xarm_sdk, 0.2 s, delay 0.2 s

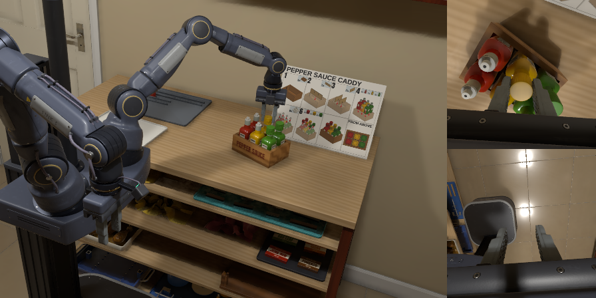R 350 -330 242, 0 0 -100, 0 -100 0, 40. L 439 594 144, 0 0 -100, 98 20 0, 30. Base. Camera 857 -1023 962, -30 81 -50, 92 38 7
right.set_servo_cartesian([350.1, -330.4, 241.7, -180.0, 0.2, 0.0])
right.set_gripper_position(308)
left.set_servo_cartesian([438.7, 593.9, 144.2, 179.9, -0.1, 101.6])
left.set_gripper_position(230)
base.move(0.0, 0.0, 0.0)

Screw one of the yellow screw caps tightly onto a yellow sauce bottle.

right.set_servo_cartesian([350.1, -330.5, 241.5, -180.0, 0.2, -0.1])
left.set_servo_cartesian([440.7, 593.2, 142.9, 179.9, -0.1, 49.3])
left.set_gripper_position(2)
